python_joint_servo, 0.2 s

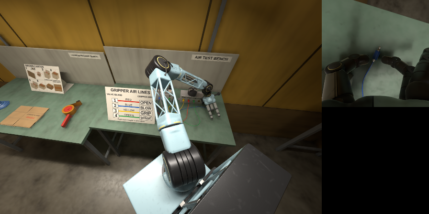R joints 22 72 -60 102 64 34 108, 295 -682 851, -27 -33 -90, -82 57 4, 29, tips 0 -27 158, 30 125 157, 0 25 160, -30 124 158. Torso joints 560. Base. Camera 1 155 1709, 52 -41 -75, -62 -78 0
arm.servo_j([0.376, 1.250, -1.045, 1.776, 1.119, 0.592, 1.890])
arm.gripper.move(0.029)
arm.move_thumb(0.000, -0.027, 0.158)
arm.move_index(0.030, 0.125, 0.157)
arm.move_middle(0.000, 0.025, 0.160)
arm.move_ring(-0.030, 0.124, 0.158)
torso.move(0.560)
base.move(0.000, 0.000, 0.000)

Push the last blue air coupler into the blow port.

arm.servo_j([0.374, 1.253, -1.048, 1.774, 1.117, 0.598, 1.901])
arm.gripper.move(0.030)
arm.move_ring(-0.030, 0.124, 0.157)
